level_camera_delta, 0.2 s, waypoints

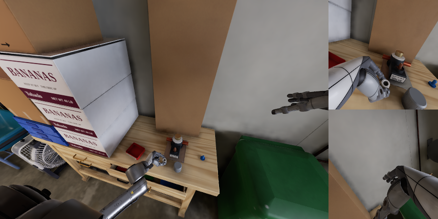R 409 226 318, -39 60 70, 86 -4 51, 104, tips 9 -10 133, 25 112 135, 7 113 135, -11 113 131. L -4 749 396, 77 63 11, 14 0 -99, 12, tips 15 -30 134, 17 -67 136, 7 -48 68, -11 -47 60. Camera 789, 0 62 78, 100 0 0

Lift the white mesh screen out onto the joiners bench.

R500500500500500500500 L500501500499500500488t501490497i501512496m500500500r500500500
